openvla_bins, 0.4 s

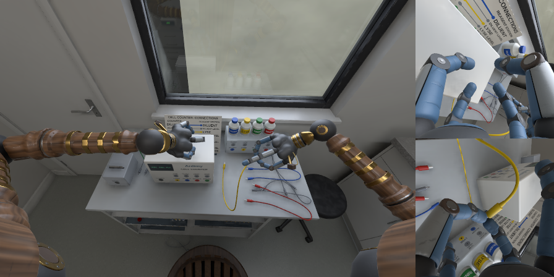R 224 95 769, -70 44 56, -37 -90 24, 0, tips 0 -8 163, 116 0 177, 0 10 163, -123 0 175. L -72 9 775, 37 -1 93, -7 -100 2, 56, tips 0 38 179, 38 0 179, 0 -38 179, -38 0 179. Base. Head 0 50. Camera 1742, 0 -64 -77

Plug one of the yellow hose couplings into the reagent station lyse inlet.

148 124 148 160 79 137 0 128 128 128 128 128 128 128 128 128 128 128 128 198 153 106 131 132 120 73 128 128 128 128 128 128 128 128 128 128 128 128 128 128 128 128 128
